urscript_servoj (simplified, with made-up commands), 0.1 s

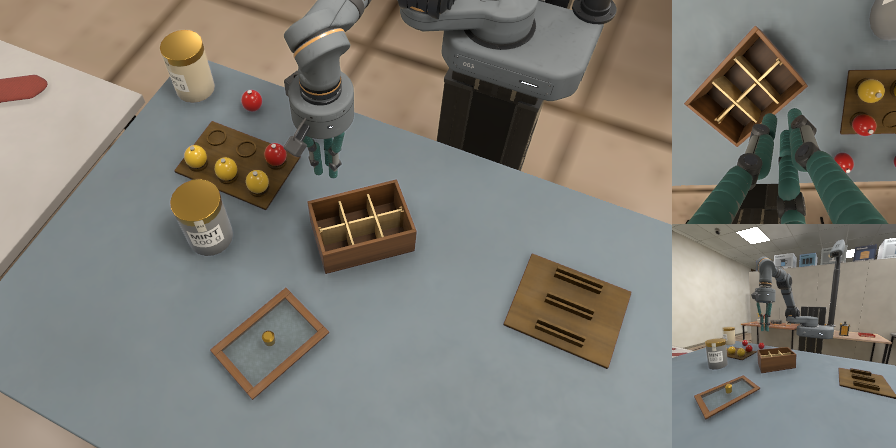R joints 62 -61 36 58 -33 104 105, 568 -143 197, 1 -1 -100, 66 -75 1, 16. Torso joints 920. Base. Camera 1154 219 1142, -44 -27 -86, -45 89 -5
servoj([1.0829, -1.0679, 0.6276, 1.0101, -0.5747, 1.8077, 1.8381])
rq_move(224)
set_torso([0.920])
set_base([0.000, 0.000, 0.0000])

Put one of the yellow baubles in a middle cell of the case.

servoj([1.0832, -1.0684, 0.6273, 1.0104, -0.5731, 1.8078, 1.8391])
set_base([0.000, -0.048, 0.0011])
